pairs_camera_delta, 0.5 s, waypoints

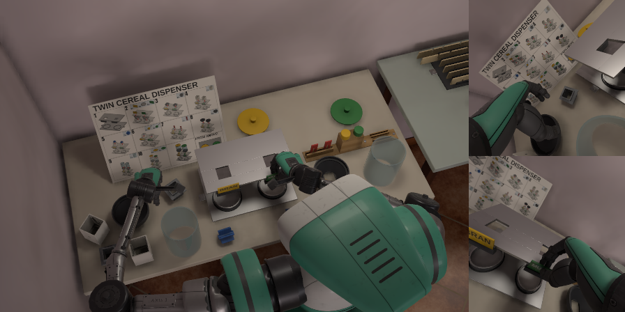R 134 55 1754, -19 40 90, -25 -90 35, 4, tips 14 37 124, 24 55 125, 8 56 125, -10 43 56, -22 42 51. L -240 110 1718, 2 53 85, 6 85 -53, 63, tips 15 -9 125, 23 -87 126, 6 -87 125, -10 -40 66, -22 -39 60. Base. Camera 2464, -2 -50 -86

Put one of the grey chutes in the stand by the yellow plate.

R: position x=+0 y=-14 z=-23 grip=+11 thumb thumb_x=+1 thumb_y=-5 thumb_z=+0 index index_x=+0 index_y=+5 index_z=+0 middle middle_x=-1 middle_y=+6 middle_z=+0 ring ring_x=+0 ring_y=-1 ring_z=+7 little little_x=+2 little_y=-4 little_z=+6 | L: position x=+23 y=-28 z=+53 rotation rx=+0.3 ry=-10.5 rz=-17.8 grip=-15 thumb thumb_x=+0 thumb_y=-10 thumb_z=-1 index index_x=+0 index_y=+5 index_z=-1 middle middle_x=+0 middle_y=+8 middle_z=-1 ring ring_x=+0 ring_y=+0 ring_z=-1 little little_x=+0 little_y=+0 little_z=-1 | base forward=+0 left=+0 turn_left=+0.0
